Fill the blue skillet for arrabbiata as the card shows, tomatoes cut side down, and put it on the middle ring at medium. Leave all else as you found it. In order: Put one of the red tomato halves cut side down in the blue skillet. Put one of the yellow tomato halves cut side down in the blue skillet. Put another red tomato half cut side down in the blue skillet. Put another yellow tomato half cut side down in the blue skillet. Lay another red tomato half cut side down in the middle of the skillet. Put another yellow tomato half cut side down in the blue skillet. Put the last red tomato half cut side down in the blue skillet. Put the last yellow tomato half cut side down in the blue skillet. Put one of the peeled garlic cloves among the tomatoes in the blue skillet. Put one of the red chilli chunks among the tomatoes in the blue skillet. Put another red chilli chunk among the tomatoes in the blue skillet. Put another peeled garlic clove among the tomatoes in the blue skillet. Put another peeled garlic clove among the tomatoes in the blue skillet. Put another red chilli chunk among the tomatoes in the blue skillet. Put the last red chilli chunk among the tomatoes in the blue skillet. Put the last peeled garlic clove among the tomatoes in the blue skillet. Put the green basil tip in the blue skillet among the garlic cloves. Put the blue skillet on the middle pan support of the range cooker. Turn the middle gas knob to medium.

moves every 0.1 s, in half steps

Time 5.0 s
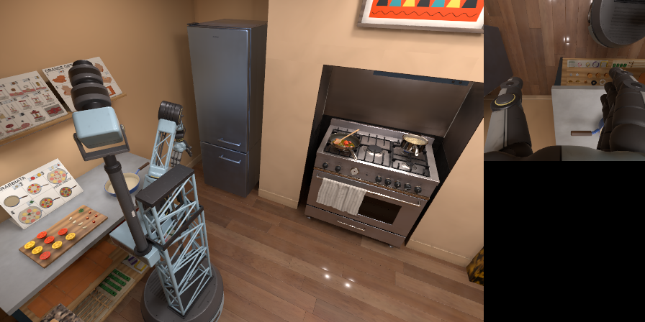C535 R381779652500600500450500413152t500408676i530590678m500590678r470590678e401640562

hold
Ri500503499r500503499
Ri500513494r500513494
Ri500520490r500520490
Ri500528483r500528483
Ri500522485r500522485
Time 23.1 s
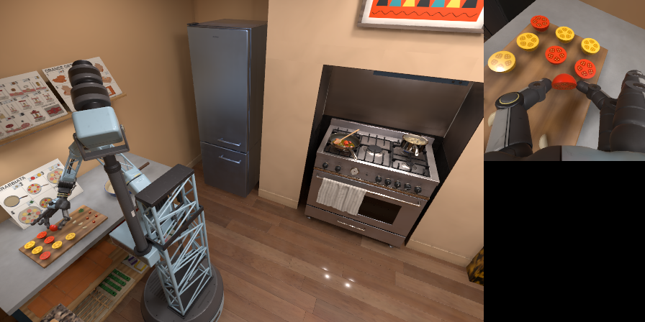C535 R201810512490564424401491505045t500464676i530614666m500533678r470614666e284676556

R496510530486494500500
R498510532
R502510534
R504508535500502500500
R502508532510502499500
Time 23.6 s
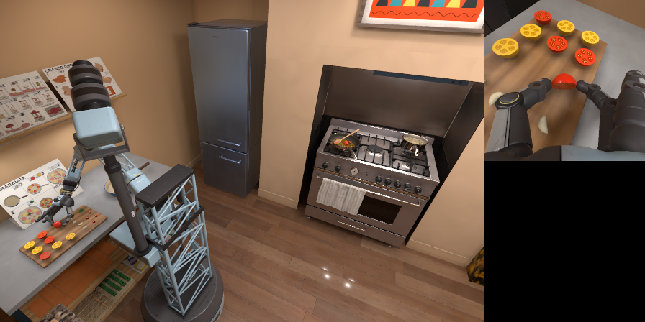C535 R201812521491562422400491505045t500464676i530614666m500533678r470614666e283682562

R500506530522502499500
R502500518539502497500
R502496514553504496500
R506476517549504498500
R515460526536502498500
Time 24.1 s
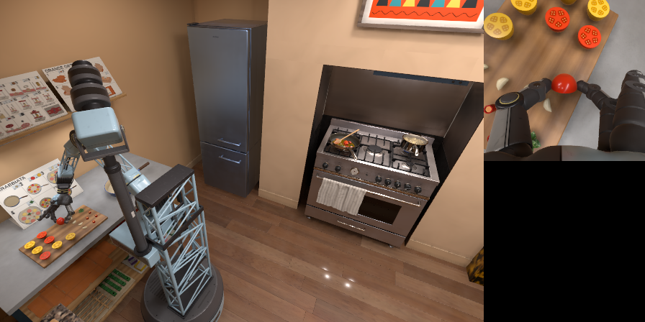C535 R202811527491585448400492505045t500464676i530614666m500532678r470614666e285669547

R536452553
R554452573508498501500
R565460593502498502500e554462523
R569468597500498504500
R571478597500498504500
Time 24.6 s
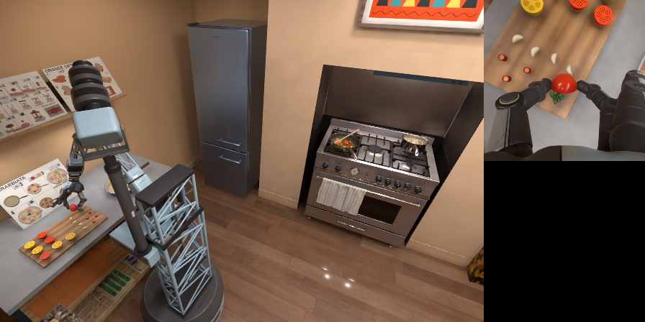C535 R217800548489588453401489503045t500464676i530614666m500532678r470614666e297657547

R573482599
R572488601500498502500
R571492599500498502500
R572494601500498502500
R572496601500498504500e534498536
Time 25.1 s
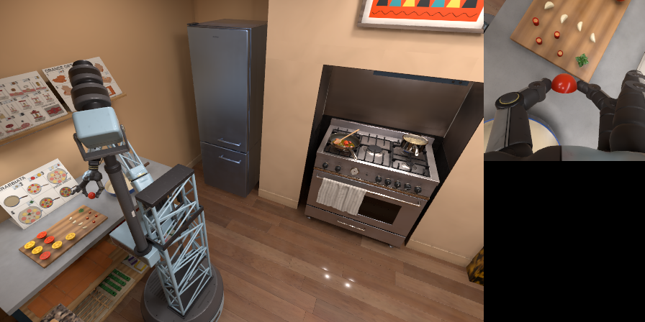C535 R236798574487587453401486502045t500464676i530614666m500532678r470614666e309654559

R572500601502498504500e532502538
R573504599e531506542
R569506595500498502500e529512544
R560510584
R543512560500498502500
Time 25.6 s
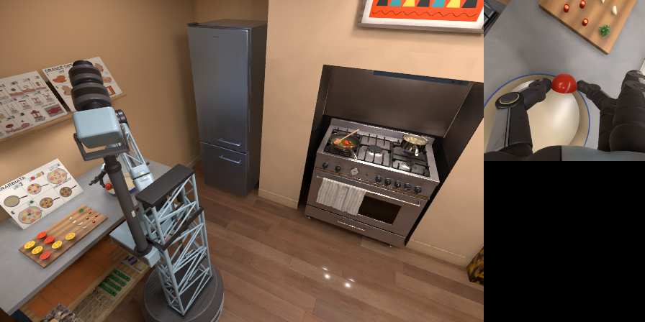C535 R253799599485587453401483501045t500464676i530614666m500532678r470614666e317656570

R526512535
R512508518
hold
hold
hold
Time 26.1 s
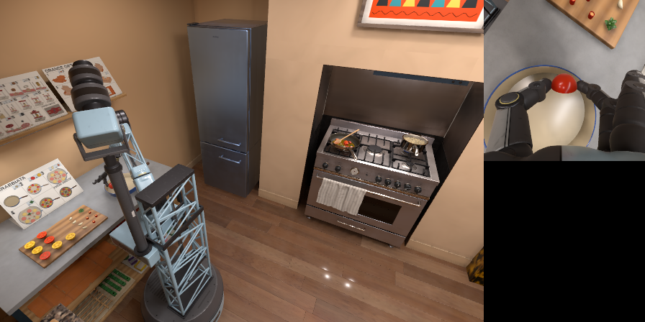C535 R256801602485587453402483500045t500464676i530614666m500532678r470614666e319658573

hold
R500512504490486501500
R497526508478474499500
R494548513472468497500
R495560509474468497500
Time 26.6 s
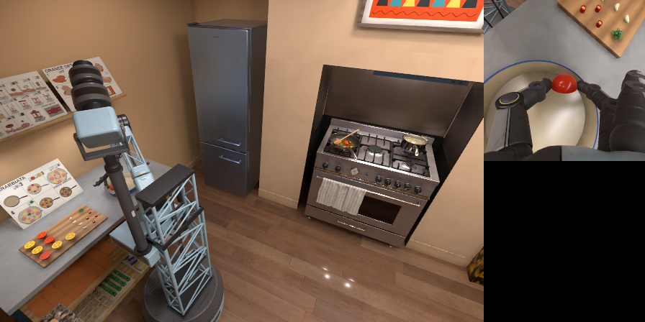C535 R255807603495579439403482485045t500464676i530614666m500532678r470614666e314669582

R498558504482480498500
R500550504
R500530504
R498514504t500502500m500496499
Rt500501500i500501499m500499500r500501499
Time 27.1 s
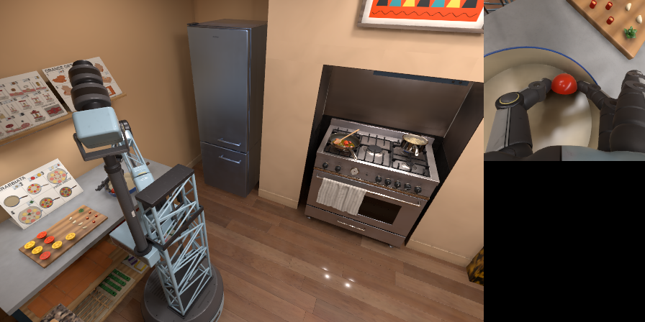C535 R255816604500575434404482480045t500464676i530614666m500532678r470614666e310681589

R500502500t500499500i500501500m500501500r500499500
Rr500501500
Rt500499500i500501499m500501500r500501499
Rt500498500m500501500
Rt500496500m500502500
